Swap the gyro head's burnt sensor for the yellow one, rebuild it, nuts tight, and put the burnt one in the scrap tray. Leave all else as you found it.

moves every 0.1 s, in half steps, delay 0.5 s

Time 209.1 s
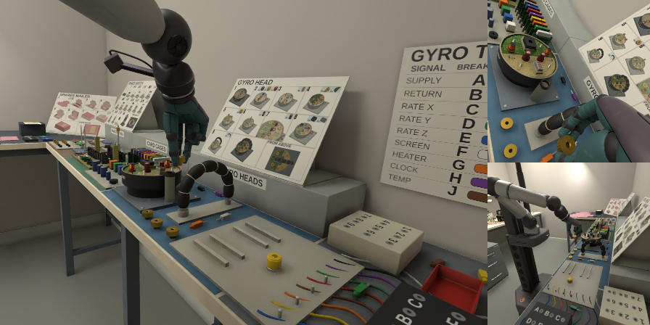C513 R471533387499600500517500599017t515530624i524561625m506563625r490543556l478542551e419454294

R593560385e535580459
R585566395e535578467
R573570412e533574475
R546572445e530562485
R521566473
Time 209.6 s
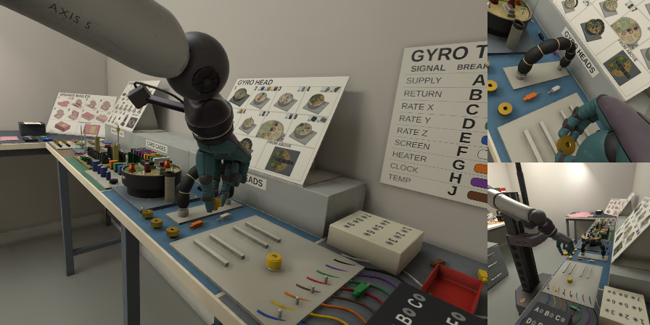C513 R492546362500600500530500595017t515530624i524561625m506563625r490543556l478542551e421464283

R504550494
R498532498t500513496i499496498m499492496
R498514500t500504499i500498499m500497499
Rt500499500i500501500m500501500
Rt500497500i500503500m501503500
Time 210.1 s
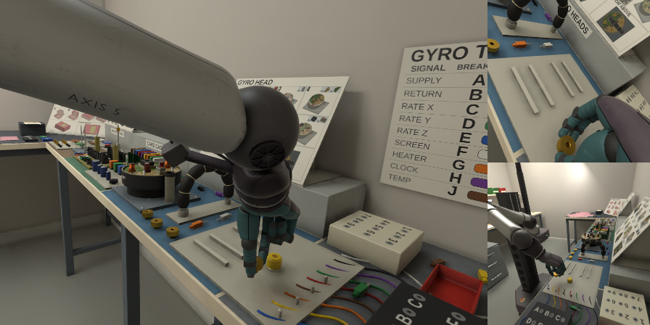C513 R508561342500600500530500595017t515530624i524561625m506563625r490543556l478542551e429481276

Rt500496500i500505500m500505500
Rt501494500i500508500m500507500r500498503l501498503
Rt501497500m500505500r500499503l500499503
Ri500503500m500502500r500498506l500499504
Rr500499503l500499502
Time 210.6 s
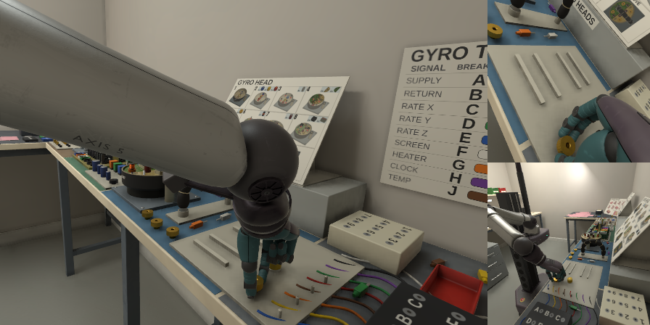C513 R508567342500600500530500596020t514528625i524562625m506564626r490543556l478542551e431485275

Rl501498504
Rr500500502
Rl501499503
Rr500500502
Rr500500502l500500502
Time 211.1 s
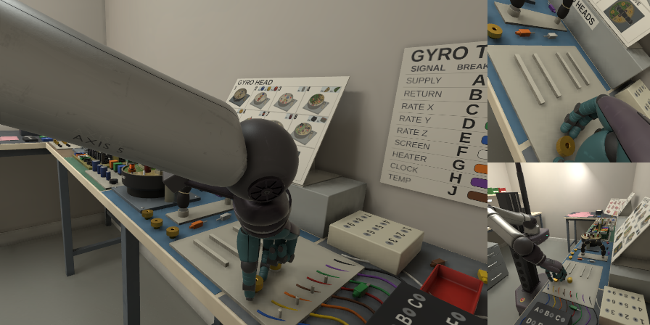C513 R508567342500600500530500596032t515523625i524570625m506570625r490541561l478541555e431485275

Rr500500502
Rr500500502
R498498502
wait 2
R494466504
R488434512t500501500
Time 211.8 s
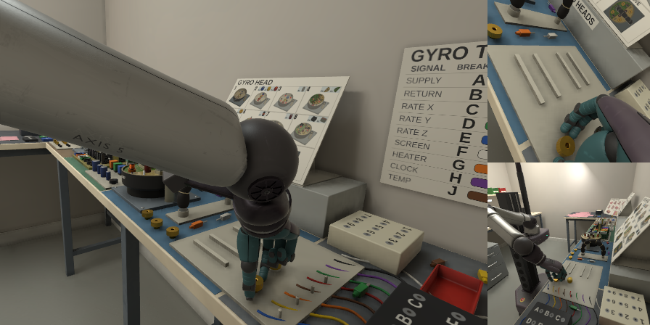C513 R508567342500600500530500596031t515523624i524570625m506570625r490541565l478539560e431485275

R469414543t500506499i500498500m500497499l501500499
R446416578t500503500m500497500l501500500
R427424608t500506499i500498500m500497499l500500499
R417430618t500499500i500501500m500501500l500501500e475424543
R415432621i500499500m500500501e475428547
R415434621m500500501e476430553
R415434621i500499500e474428561
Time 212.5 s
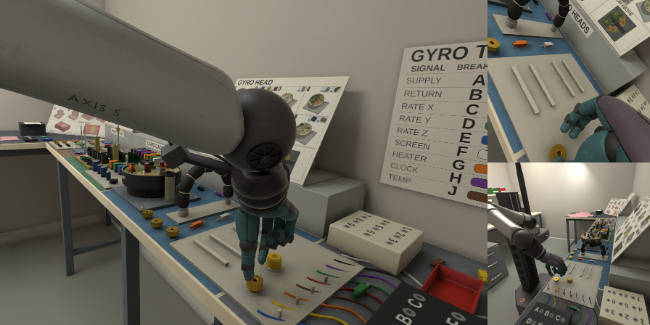C513 R507558344500600500530500595029t515525624i524569625m506570625r490541566l479539560e428479276

R416436623e474432567
R416442625l500499500e476436573
R414452627500502500500e476440579
R410470629500508500500
R410488629500518500500
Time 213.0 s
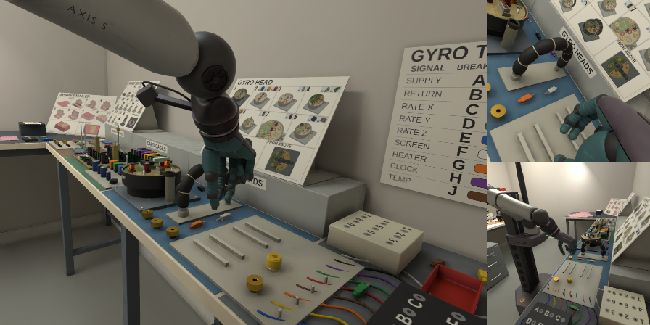C513 R490543369500600500530500595026t515527624i524567625m506568626r490541566l479540560e423463286

R412502627502530500500
R416508623502542500500e438440634
R421514612502544498500e444456628
R429520600502542498500e457472613
R437528590502538498500e471486603
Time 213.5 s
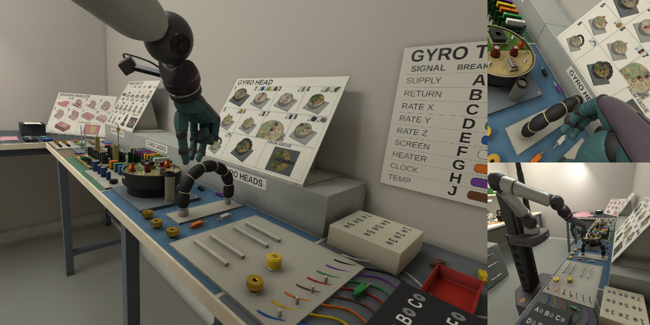C513 R472531396500600499531501595026t515526624i524567625m506567626r490541566l478539560e417448303

R446536578502534500500e481496597
R456542563502528500500e483502589
R471532539502518498500
R485516518502510498500
hold
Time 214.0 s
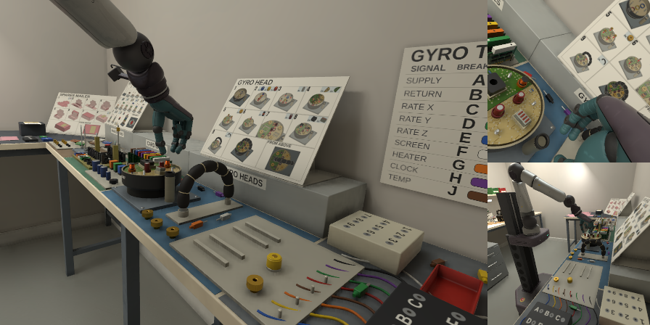C513 R454534423500600499555501583026t515526624i524567625m506567626r490541566l478539560e407437331

hold
hold
hold
hold
R500500496
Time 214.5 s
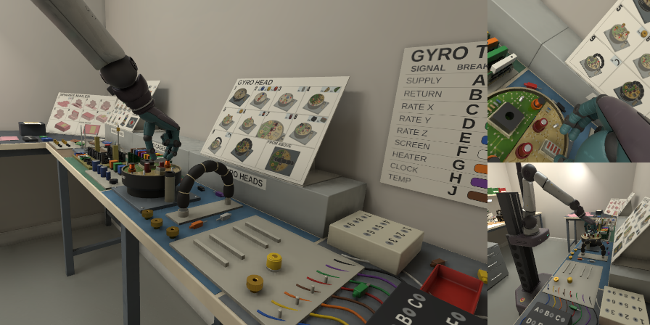C513 R446541435500600500570500572026t515526624i524567625m506567626r490541566l478539560e403436347

R502500496
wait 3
R500514498
R500528500500500502500
R498534500
R498528500
